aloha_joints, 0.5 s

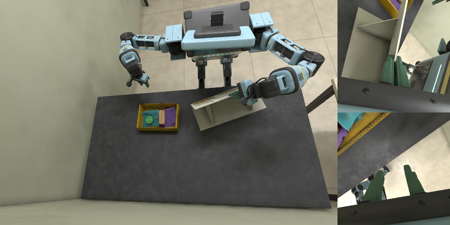R joints 124 108 -72 131 -77 105 48, 278 -479 962, 1 0 -100, -39 -92 0, 40. L joints 137 33 -76 87 -45 85 0, 480 54 1125, -24 -62 -75, -82 -27 50, 3. Torso joints 342. Base. Camera 907 -64 2036, -36 -21 -91, -3 98 -21
[2.385, 0.573, -1.328, 1.525, -0.790, 1.481, 0.008, 0.02, 2.173, 1.889, -1.258, 2.295, -1.341, 1.840, 0.838, 0.36, 0.342, 0.000, 0.000, 0.000]

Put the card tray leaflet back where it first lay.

[2.324, 0.462, -1.349, 1.478, -0.809, 1.465, -0.083, 0.00, 2.173, 1.891, -1.259, 2.295, -1.340, 1.839, 0.837, 0.36, 0.342, 0.000, 0.000, 0.000]
